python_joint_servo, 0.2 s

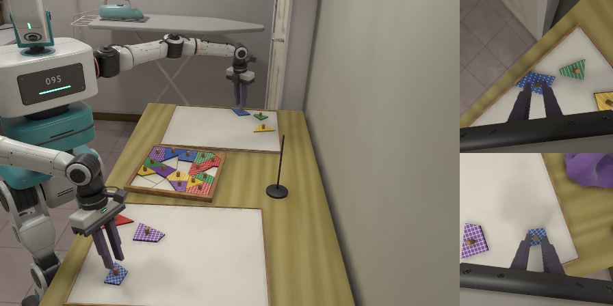R joints 93 18 -104 58 -87 69 26, 649 -131 65, 22 5 -97, 26 -97 0, 24. L joints 82 96 -96 37 98 -77 -142, 164 851 60, -1 12 -99, 99 13 0, 24. Torso joints 378. Base. Camera 1365 -478 832, -59 63 -51, 71 70 4
right.servo_j([1.619, 0.309, -1.810, 1.013, -1.514, 1.202, 0.454])
right.gripper.move(0.024)
left.servo_j([1.423, 1.676, -1.676, 0.641, 1.708, -1.336, -2.477])
left.gripper.move(0.024)
torso.move(0.378)
base.move(0.000, 0.000, 0.000)

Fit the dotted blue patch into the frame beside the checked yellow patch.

right.servo_j([1.619, 0.309, -1.810, 1.014, -1.514, 1.202, 0.454])
left.servo_j([1.398, 1.658, -1.746, 0.626, 1.790, -1.285, -2.485])
